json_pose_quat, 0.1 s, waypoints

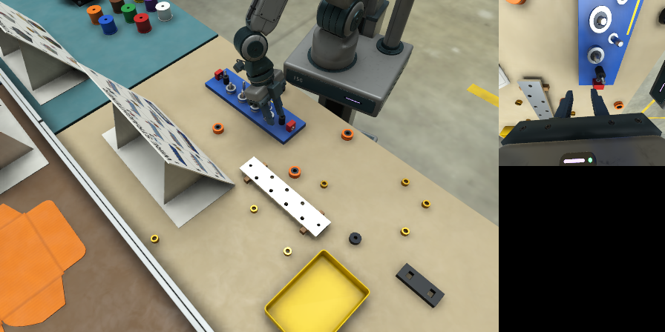R 433 -9 93, 4 34 -94, -99 13 0, 34. Base. Camera 1035 323 883, -45 -32 -83, -53 85 -4
{"arm": {"position": [0.433, -0.009, 0.093], "rotation": [0.131, -0.648, 0.741, 0.117], "gripper": 0.034}, "base": [0.000, 0.000, 0.000]}

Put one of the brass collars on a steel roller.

{"arm": {"position": [0.478, 0.101, 0.084], "rotation": [0.119, -0.725, 0.665, 0.134]}, "base": [0.000, 0.000, 0.001]}
